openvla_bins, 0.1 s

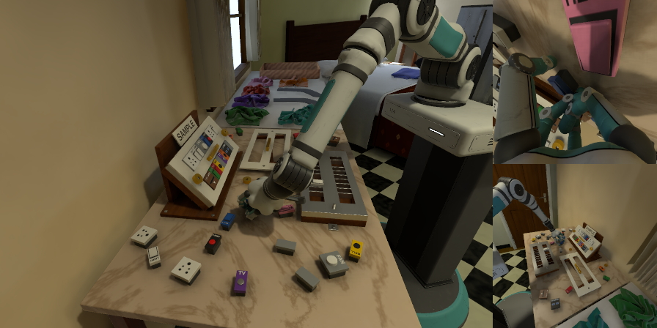R 17 127 766, -34 43 84, -80 34 -49, 43, tips 0 -56 147, -20 7 91, 4 12 145, -12 16 149, 14 4 117. Base. Camera 1294, -5 -86 -51

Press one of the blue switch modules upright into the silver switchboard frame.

127 129 127 128 128 128 71 128 128 128 128 128 128 128 128 128 128 128 128 128 128 128 128 128 128
